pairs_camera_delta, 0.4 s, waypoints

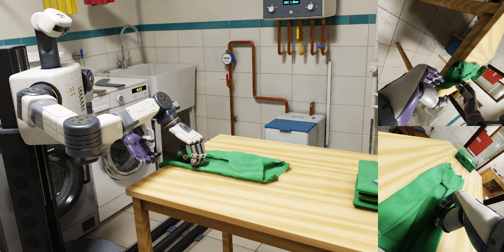R 14 118 1347, 7 96 28, 93 4 -38, 18, tips 15 31 124, 21 64 125, 4 64 125, -13 59 122, -27 61 109. L -127 78 1472, 58 -9 -81, -39 -90 -19, 38, tips 15 -20 124, 21 -73 125, 4 -74 125, -12 -74 122, -27 -76 109. Base. Camera 1314, -7 -96 -28

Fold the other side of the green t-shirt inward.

R: position x=+0 y=+1 z=+0 rotation rx=+0.0 ry=+0.0 rz=+0.1 grip=+1 thumb thumb_x=+0 thumb_y=-1 thumb_z=+0 index index_x=+0 index_y=+0 index_z=+0 middle middle_x=+0 middle_y=+0 middle_z=+0 ring ring_x=+0 ring_y=+0 ring_z=+0 little little_x=+0 little_y=+0 little_z=+0 | L: position x=-4 y=+0 z=+3 grip=-1 thumb thumb_x=+0 thumb_y=+0 thumb_z=+0 index index_x=+0 index_y=+0 index_z=+0 middle middle_x=+0 middle_y=+0 middle_z=+1 ring ring_x=+0 ring_y=+0 ring_z=+0 little little_x=-1 little_y=+1 little_z=+0 | base forward=+0 left=+0 turn_left=+0.0
